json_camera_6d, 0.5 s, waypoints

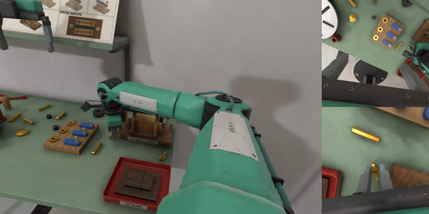R -186 120 669, -9 86 50, -35 -50 80, 18. L -388 -176 486, -10 86 50, 98 0 20, 110. Camera 503, 10 -86 -50
{"right": {"position": [-0.186, 0.120, 0.669], "rotation": [-0.934, 0.103, -0.341, -0.345, -0.498, 0.795], "gripper": 0.018}, "left": {"position": [-0.388, -0.176, 0.486], "rotation": [-0.168, -0.507, 0.845, 0.981, 0.000, 0.195], "gripper": 0.110}}

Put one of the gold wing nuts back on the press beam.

{"right": {"position": [-0.156, 0.020, 0.664], "rotation": [-0.958, -0.236, 0.164, 0.259, -0.459, 0.850], "gripper": 0.000}, "left": {"position": [-0.388, -0.176, 0.486], "rotation": [-0.168, -0.507, 0.845, 0.981, 0.000, 0.195], "gripper": 0.110}}
